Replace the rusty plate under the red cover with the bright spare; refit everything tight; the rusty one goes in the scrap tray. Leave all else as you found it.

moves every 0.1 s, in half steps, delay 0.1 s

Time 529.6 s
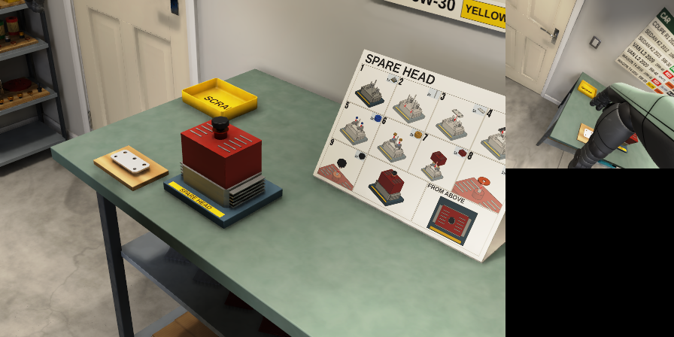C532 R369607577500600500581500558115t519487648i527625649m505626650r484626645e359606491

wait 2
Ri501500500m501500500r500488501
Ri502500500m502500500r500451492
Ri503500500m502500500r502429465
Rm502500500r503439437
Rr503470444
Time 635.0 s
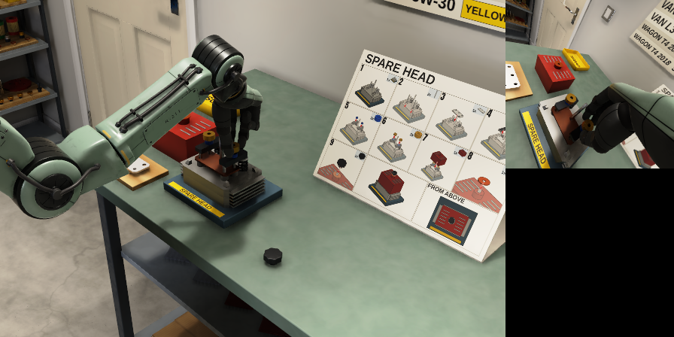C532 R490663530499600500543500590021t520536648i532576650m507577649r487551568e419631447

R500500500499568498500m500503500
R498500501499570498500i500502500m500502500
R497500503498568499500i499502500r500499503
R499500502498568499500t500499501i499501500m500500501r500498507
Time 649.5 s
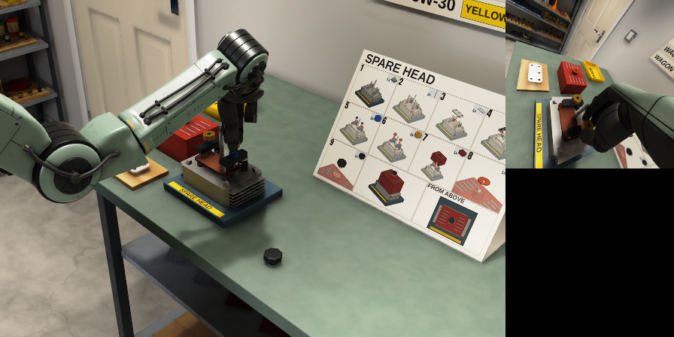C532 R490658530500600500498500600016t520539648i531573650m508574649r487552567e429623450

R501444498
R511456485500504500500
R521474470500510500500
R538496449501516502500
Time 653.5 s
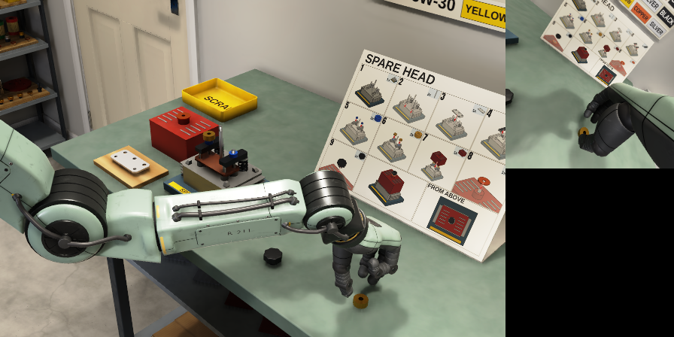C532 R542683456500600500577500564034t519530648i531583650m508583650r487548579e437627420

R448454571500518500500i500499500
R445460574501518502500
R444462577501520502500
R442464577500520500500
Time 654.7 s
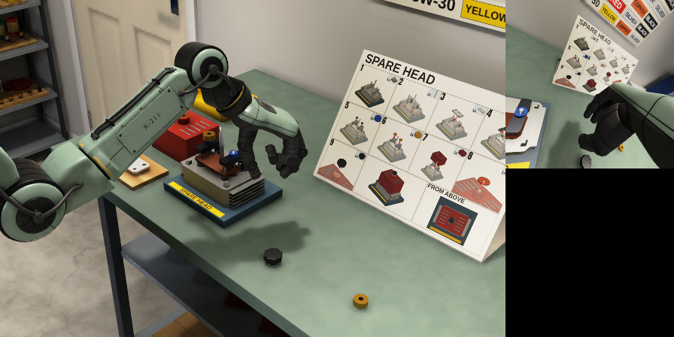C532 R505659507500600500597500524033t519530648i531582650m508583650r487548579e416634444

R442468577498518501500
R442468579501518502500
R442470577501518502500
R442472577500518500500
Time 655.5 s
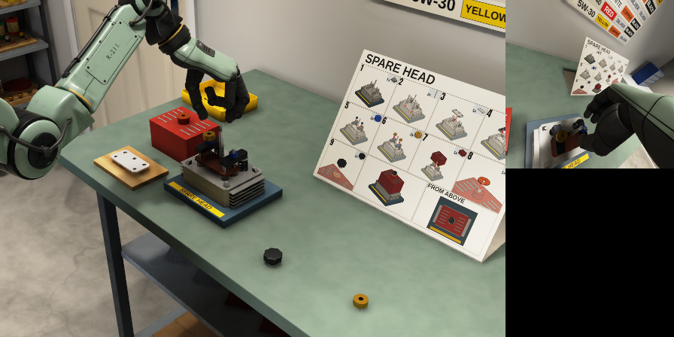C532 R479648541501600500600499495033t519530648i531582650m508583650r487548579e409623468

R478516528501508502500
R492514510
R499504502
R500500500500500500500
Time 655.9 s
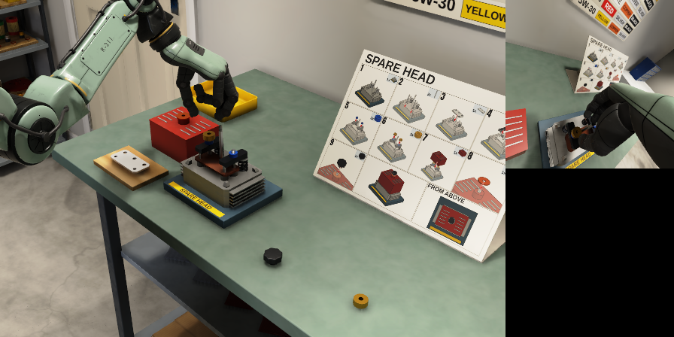C532 R477650544500600500600500492033t519530648i531582650m508583650r487548579e408622471

hold
R500504500t500499500i500501500m500501500
R500522500
R502542499t500501500i500499500m500498500
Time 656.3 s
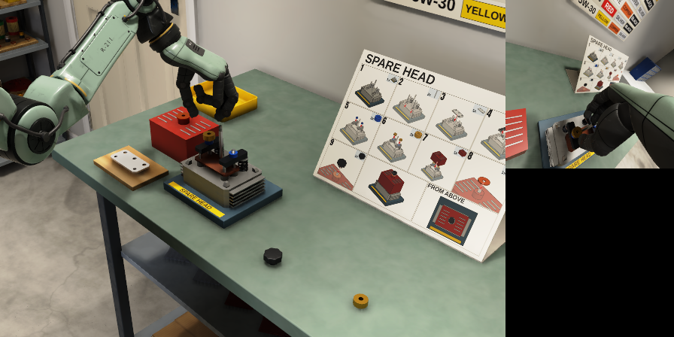C532 R477652544500600500600500492035t519529648i531583650m508583650r487548579e408622471

R502552499t500504500i500496500m500495500
R500548500
R500536500t500504500i500496500m500495500
R500522500t500504500i500496500m500495500
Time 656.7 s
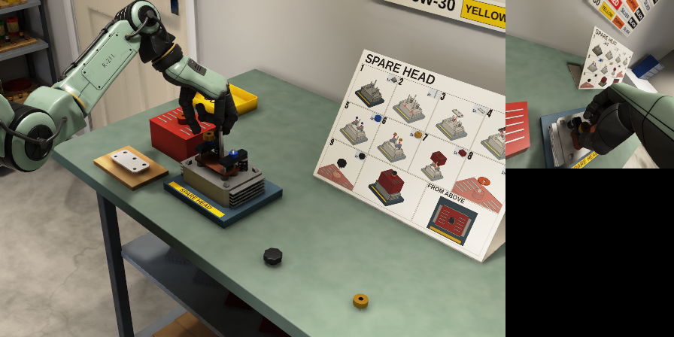C532 R477663545500600500600500492026t520533648i531579650m508578650r487548579e407624469

R500508500i500496500
R500502500t500503500i500496500
Ri500499500
Rt501508498i499497499m500496498r500501498
R498500501500494500500t501515496i499494498m500493497r500500496
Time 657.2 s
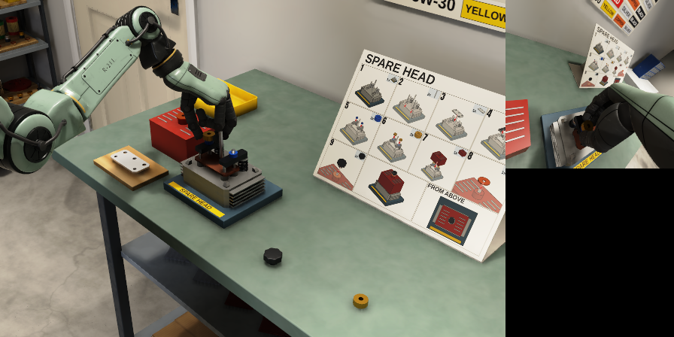C532 R477664545500600500600500492020t520536649i531575650m508575650r487548579e407624468

R499500498500468500500t501516495i499493498m499492497
R499500498500440500500t501517495i499491498m499490497r500500497
R499498498500430500500t501518494i499490497m499489496r500500497
R501500498502430499500t500520493i498489496r500500497
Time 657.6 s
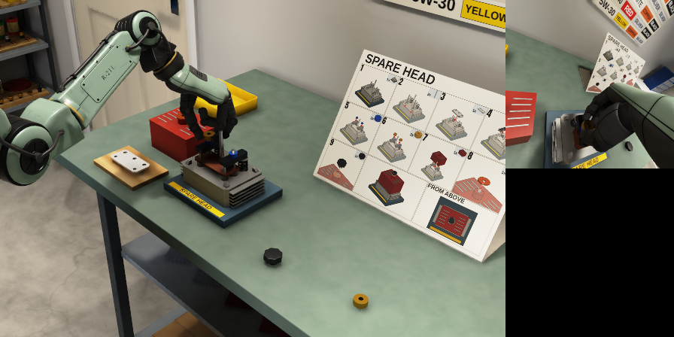C532 R477664544500600499599500516016t521539648i531575650m507574649r487548575e406628463

R502500499502430501500t500521493i498487496m500488495r500500497
R499500498501432502500t500522492i498488496r500501497
R501500498501434502500r500501497
R501500498502434501500
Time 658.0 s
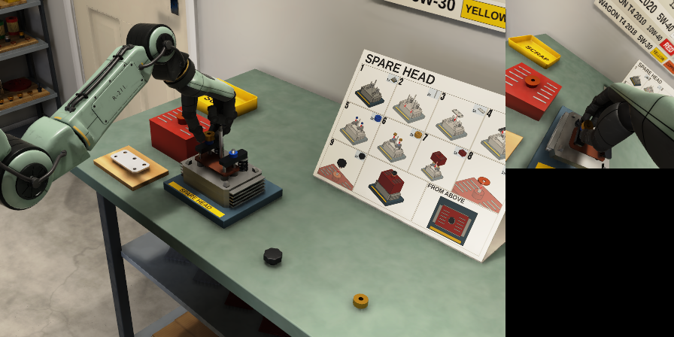C532 R477664544500600499573500569015t521539648i531574650m508573650r487549571e410632454

R501500498502434501500r500501497
R502500499501434502500
R502500499501432502500
R502500499501432502500t499522492r499502499
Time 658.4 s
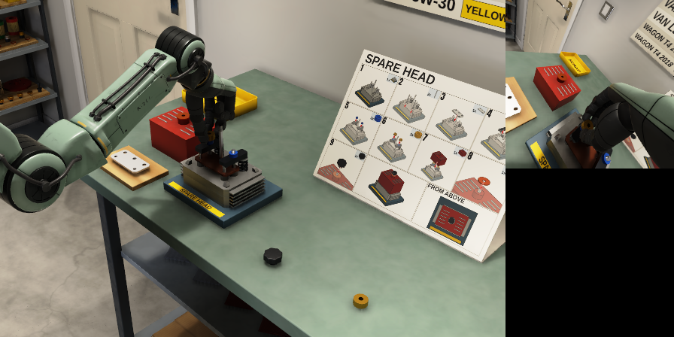C532 R477664544500600500529500596015t521539648i531574650m508573650r487550568e418629454

R502500499501430502500
R502500499500430500500t499520494i498490497m500490496r500501500
R502498499498450501500t500509498i499496499m500495499r500499500
R502498499499478502500t501500500i500501500m499500500r501499500
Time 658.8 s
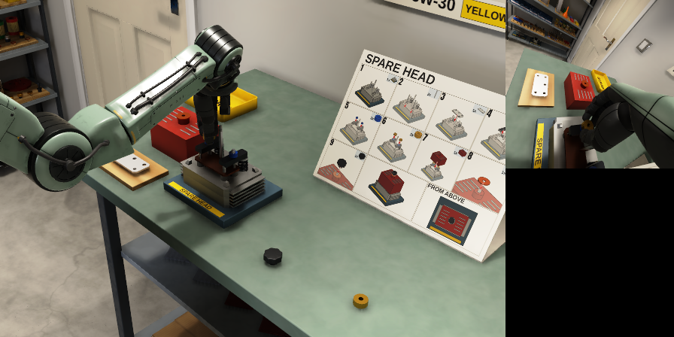C532 R477664544501600500478500598016t521539648i530574650m508573650r486552567e427620458

Rm500501500
R499500498t500500499i500501500
R499500498500522500500t499500500m500501500
R499500498500554500500t499498500i500501500m500502500
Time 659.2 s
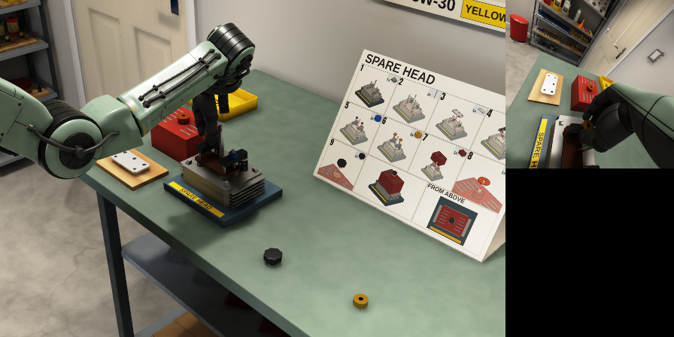C532 R478664544500600500475500597020t521537648i531576650m508575650r487551567e427621457

R498500499500570500500t499496500i500504500m500504499
R496500499500570500500i500504499
R498500501500568500500
R501502502500568500500i500501500m500502500r500498505
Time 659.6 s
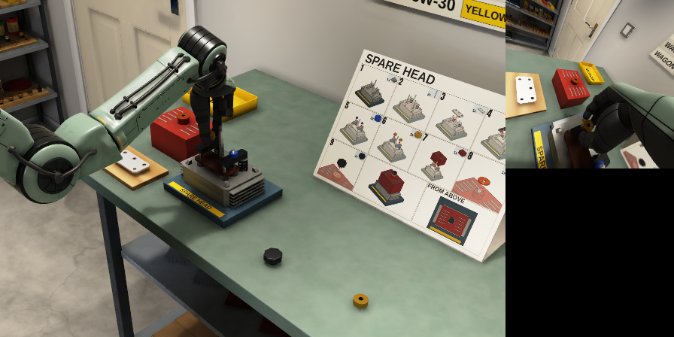C532 R477664544500600500526500597027t520533648i531580649m508579649r487551567e416630453

R499502502499566498500r500497507
R496500501498566499500r500497508
R496500501498566499500t499499500r500499507
R499500502499566498500r500500505
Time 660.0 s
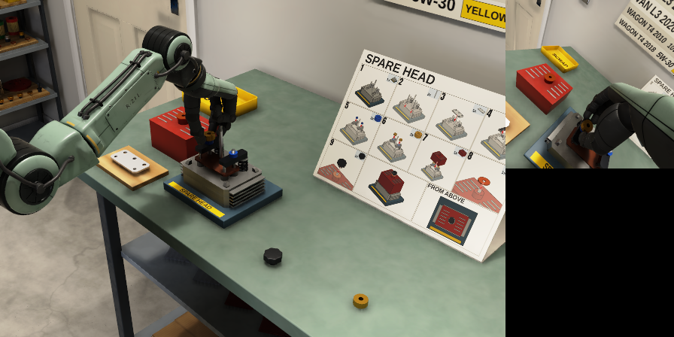C532 R477664544499600500571500571028t520533648i531580650m508580649r487548575e409632454

R499500502499566498500
R499500502498568501500t500498500r500501502
R501502502498572501500t500502500i500497500m500497500
R501502502498574501500t500503500i500496500m500496500
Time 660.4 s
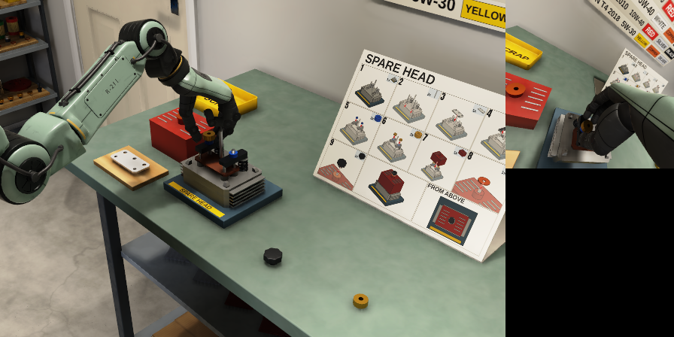C532 R477664544499600501597500526030t519532648i531580650m508580649r487548579e406629462

R499500502496560499500i500496500
R498498501496530499500t500503500i500496500m500496500
R499500498498494501500
R499500498498456501500t500503500
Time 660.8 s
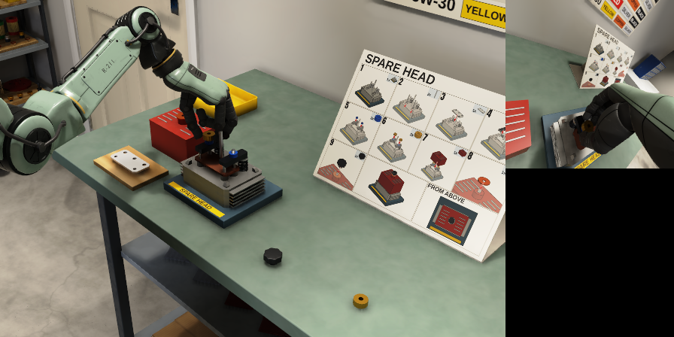C532 R477664545500600500600500493021t520535648i531576650m508576650r487549580e407625467

R499500498500434500500t500499500m501500500
R499500498500430500500t501508498i499495498m500496498r500500498
R499500498500430500500t501517495i498491497m500492497r500500496
R500500500501430502500t502523493i498488496m499489496
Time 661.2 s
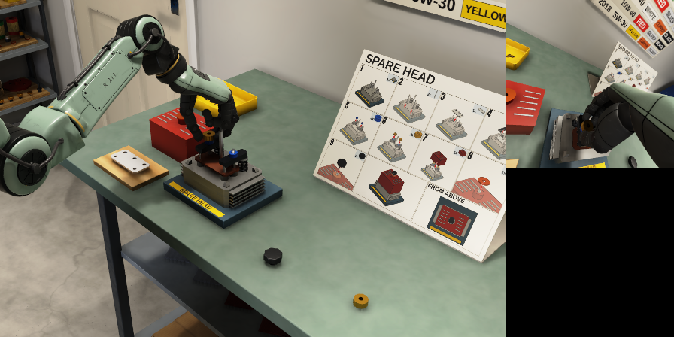C532 R477664544500600499592500539018t520537648i531575650m508574649r487549579e407631458

R499500498502432501500i498488496r500500496
R499498498502434501500i498487496m499490496r500500497
R500498500501434502500r500500497
R502500499500434500500t501519493m500490496r500500497
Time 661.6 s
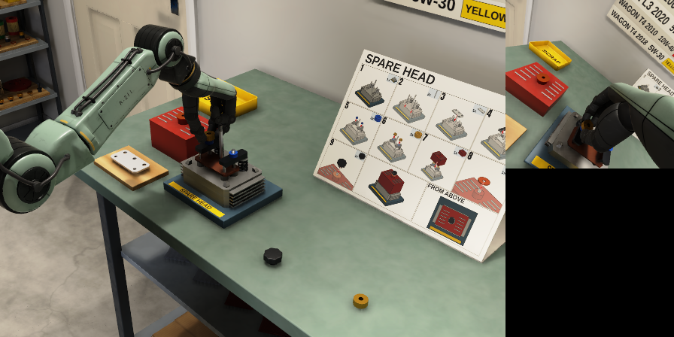C532 R477664544500600499560500580016t520539648i530575650m507573649r487549574e412631453

R501500498502432501500t501518494i499488497m500491497r500501497
R501500498501432502500t501517495i499489497m500492497r500501497
R502500499501430502500t501515495i499490497m500493497r499501497
R502500499501428502500t501513496i498492497m500494497r499501497
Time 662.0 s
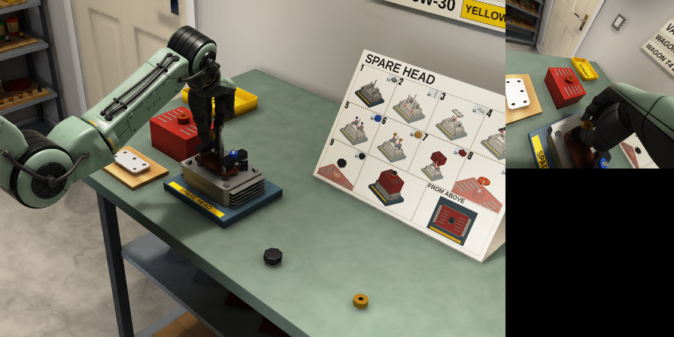C532 R477664544501600500513500599016t520538648i531574650m508573649r487550570e421626455

R502500499501434502500t500509497i499494498m500496498r500501499
R500500500501460502500t500503499i500498499m500498499r501500501
R499498498499490502500t500501500i501500500m500500501
R499498498498528501500t500501500i500501500m500501500
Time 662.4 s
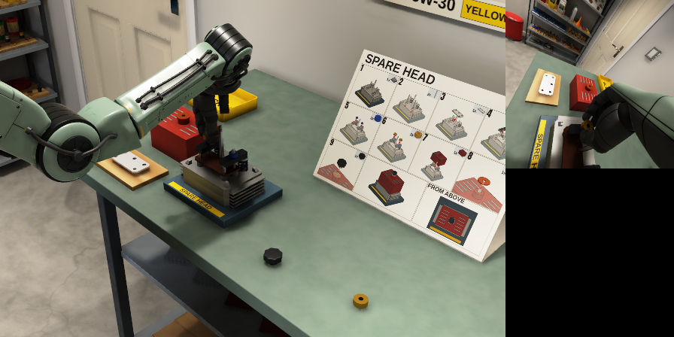C532 R477664544500600500474500597018t520537648i531574650m508574649r487550569e428620458

R498500499500560500500t500499500i500501500m500501500
R498500499500570500500
R498500499500570500500t500497500i500503500m500502500
R498500501500570500500t500496500i499504500m500503499
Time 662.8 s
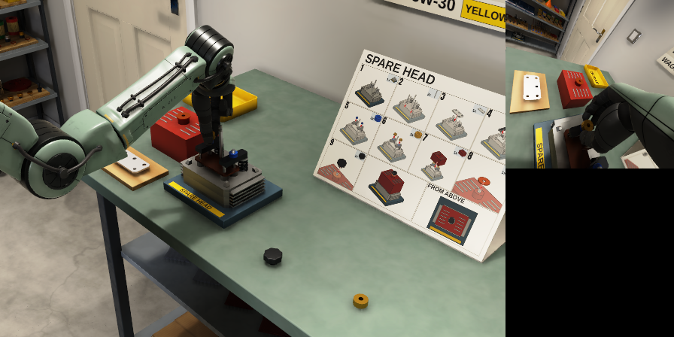C532 R477663544500600500517500599021t519536648i532576650m508576650r487550570e418629454

R498502501500568500500t500497500i499504500m499504499
R498502501499566498500t500499500m500503500r500499502
R499500502499566498500r500499506
R499500502498566499500t500499501r499499507
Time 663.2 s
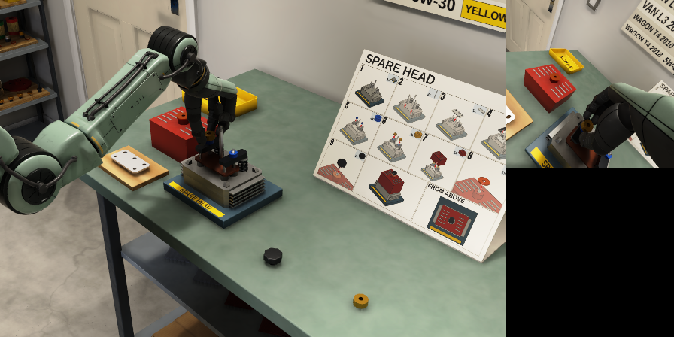C532 R477664544499600501564500577028t519533648i531580650m507580649r487550571e410632454

R499500502498566499500r499499507
R499500502499568498500
R499500502500570500500t500502500i500498500m500499500r500500503
R499500502498572501500t500505500i500495500m500496500
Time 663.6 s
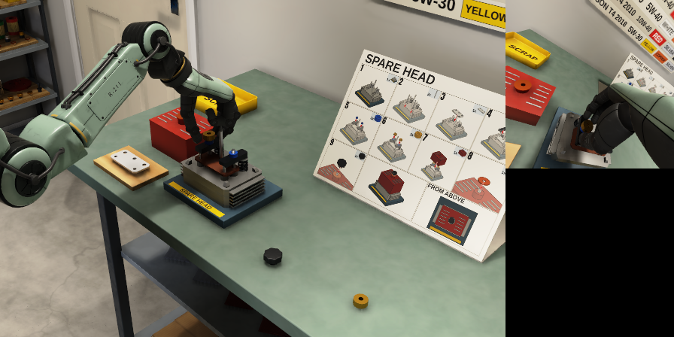C532 R477664544500600501594500535029t519532649i531581650m508580650r486548579e406630460

R501500502496572499500t500506500i500495500
R501500502498552499500i500495500m500495500
R499500502498522501500t501504499m500499500
R499500498498484501500t502513496i499494498m500495498r500500497
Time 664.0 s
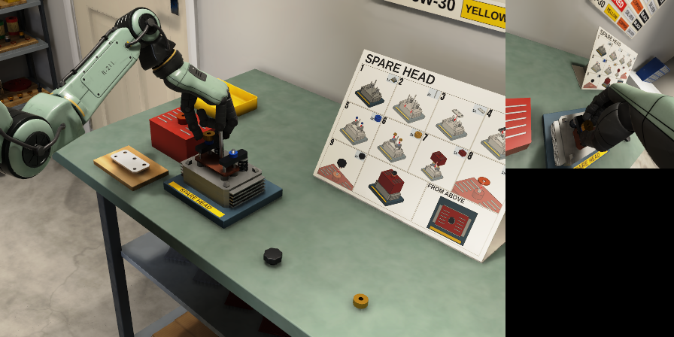C532 R477664545500600501600500492020t519536649i531575650m508576650r486549580e407624468

R499498498500448500500t503520493i499491497m500492496
R499498498500430500500t502517494i499492497r500500496
R501498498500428500500t501517495i499490497m500492497r500500497
R502498499500430500500t500518495i498489497m500491497r500500497
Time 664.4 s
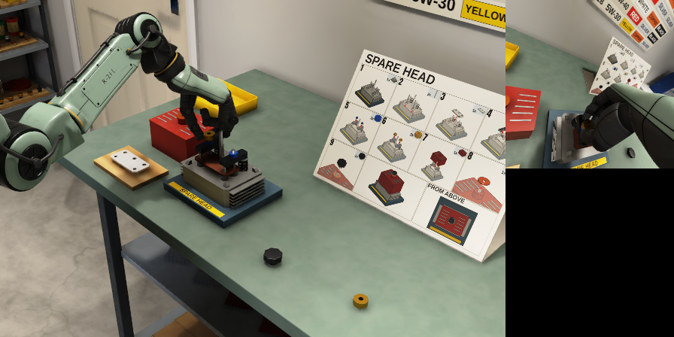C532 R477664544500600499595500531016t521540648i531575650m508575649r487549576e407630459

R502498499502432499500t500519494r500500497
R502498499502432501500r500501497
R502498499502434501500t499516495i499492498m500494498r500501497
R502498499502434499500t499512496i499494498m500495498r500501497
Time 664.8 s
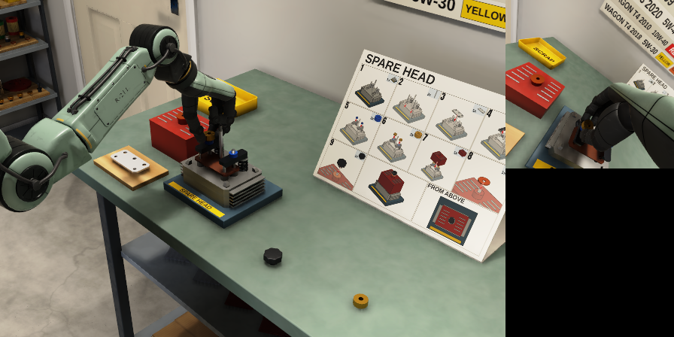C532 R477664544500600499567500574016t520539648i531574650m508575649r487549572e411632454

R502498499500432500500t499510497i499495498m500496498r500501497
R502498499501432502500t499507498i499496499m500497499r500501497
R502498499501432502500t499506498
R502498499501430502500t499508498r500501498
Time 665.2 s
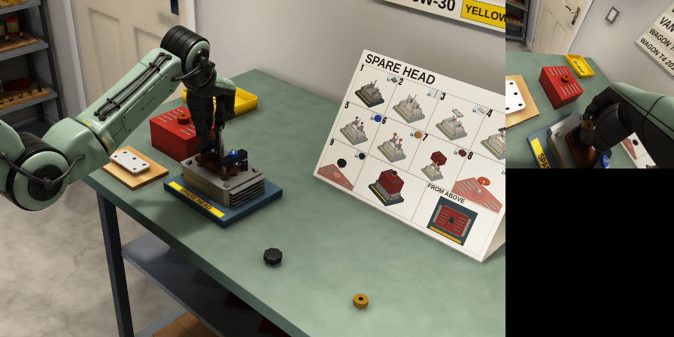C532 R477664544501600500522500598017t520538648i531575650m508575649r486551568e419628454

R502498499501428502500i499495498
R502498499501440502500t499505499i499497499m500498499
R502498499501466502500t500501500i500499500m500499500r500499501
Rt500499500i500501500m500501500
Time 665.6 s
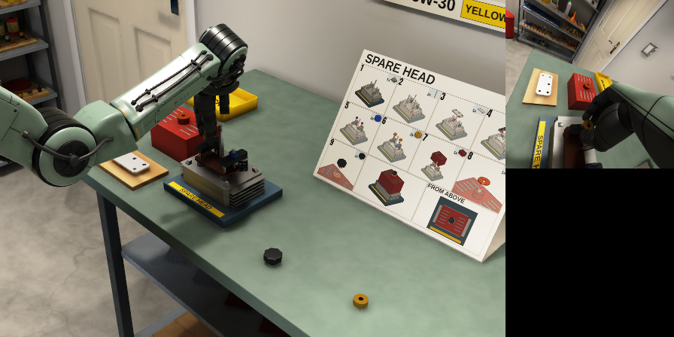C532 R477664544500600500475500597018t520538649i531575650m508575649r486552567e428620458

Ri500501500
Rt500499500i500501500m500502500
R500500500t500499500i500501500
Rt500496500i500504500m500504500
Ri500505500
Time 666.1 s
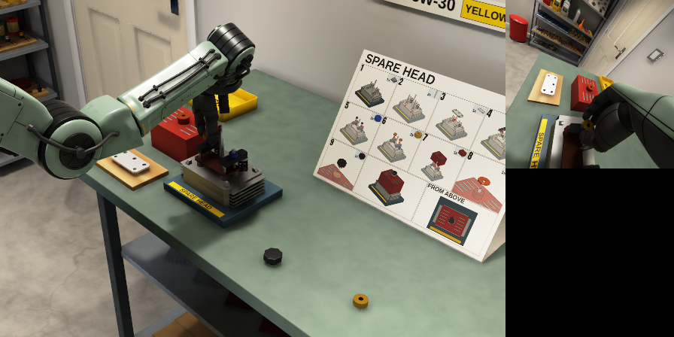C532 R478664544500600500473500596022t520536649i531577650m508578650r486550568e428619458

Ri500504500m500502500r500500501
R500500500500512500500i500501500r500499506
R498500501500540500500t500499500r500499506
R498500499500564500500r500499507
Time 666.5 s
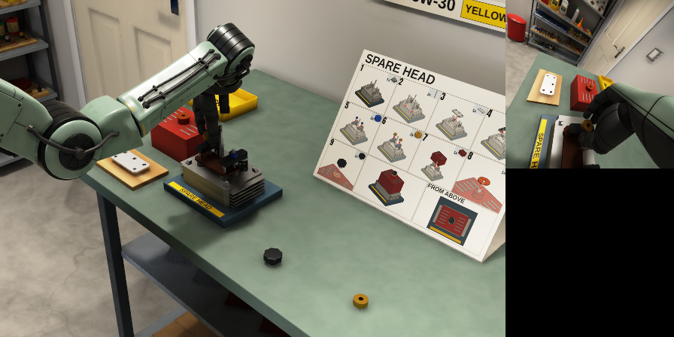C532 R478664544500600500481500598029t520533649i531581650m508580650r487550571e425622457

R498500499500570500500r500499506
R496500501500570500500r500499505
R498500501499568498500
R498500501499568498500
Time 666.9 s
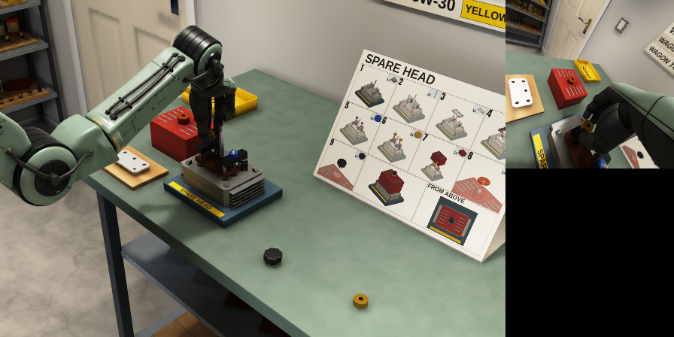C532 R477663544499600500534500594029t520532649i531581650m508580650r487548579e415630453

R498500501499566498500
R498500501499566498500
R501500502498566499500
R501500502498568499500
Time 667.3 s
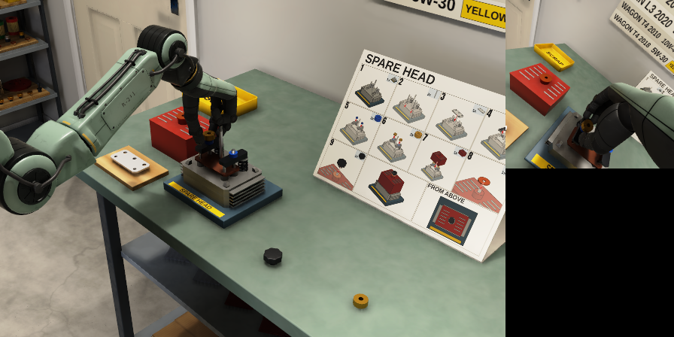C532 R477664544499600501576500565029t520532649i531581650m508580650r487548579e408632455

R499500502499568498500
R499500502500570500500t500502500i500496500m500498500
R499500502498572501500t500505500i500494500m500495500
R499500502498568499500i500494500
